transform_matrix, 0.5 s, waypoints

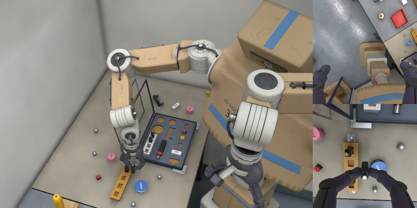R 317 -342 94, 1 -1 -100, -51 86 -1, 8, tips 0 -13 145, 0 12 146. L 378 143 581, 2 0 -100, 0 -100 0, 126, tips 0 75 146, 0 -74 147. Base. Camera 766 337 1275, -46 -53 -71, -75 66 -1
right matrix: -0.858 -0.513 0.012 0.317 -0.513 0.858 -0.005 -0.342 -0.008 -0.011 -1.000 0.094; gripper: 0.008; thumb: 0.000 -0.013 0.145; index: 0.000 0.012 0.146
left matrix: 1.000 -0.001 0.017 0.378 -0.001 -1.000 -0.004 0.143 0.017 0.004 -1.000 0.581; gripper: 0.126; thumb: 0.000 0.075 0.146; index: 0.000 -0.074 0.147
base: 0.000 0.000 0.000

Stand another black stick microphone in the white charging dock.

right matrix: -0.859 -0.512 0.003 0.190 -0.512 0.859 0.000 -0.353 -0.002 -0.001 -1.000 0.094; gripper: 0.000; thumb: 0.000 0.005 0.136; index: 0.000 -0.015 0.131
left matrix: 1.000 -0.001 0.018 0.378 -0.001 -1.000 -0.005 0.143 0.018 0.005 -1.000 0.581
